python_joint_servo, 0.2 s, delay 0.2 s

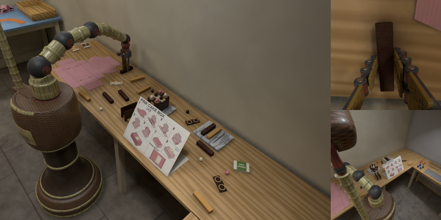R joints -2 66 15 43 0 56 11, 835 28 33, -1 0 -100, 15 99 0, 28. Torso joints 312. Base. Camera -647 -1249 1222, 66 37 -65, 54 -84 7
arm.servo_j([-0.034, 1.148, 0.258, 0.750, -0.002, 0.984, 0.187])
arm.gripper.move(0.028)
torso.move(0.312)
base.move(0.000, 0.000, 0.000)

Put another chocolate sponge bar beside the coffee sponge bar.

arm.servo_j([-0.036, 1.111, 0.256, 0.769, -0.003, 1.005, 0.171])
